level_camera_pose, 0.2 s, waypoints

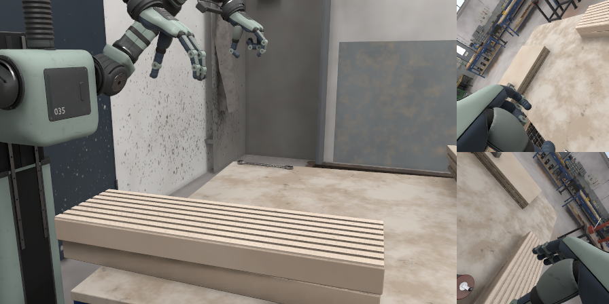R -93 36 769, 0 100 0, 92 0 -40, 81, tips 13 -10 103, 18 89 104, 3 90 105, -11 90 102. L 52 11 1103, 1 100 -1, -86 1 52, 34, tips 13 -7 95, 13 -70 94, 5 -37 63, -9 -34 56. Camera 1152, 0 23 97, 100 1 0
R477509442500600500592500460081t500500500i500500500m500500500r500500500 L513503526501600499414501552034t500500500i500500500m500500500r500500500

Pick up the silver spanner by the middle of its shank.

L515509529500600498423501563022t501490495i501510497
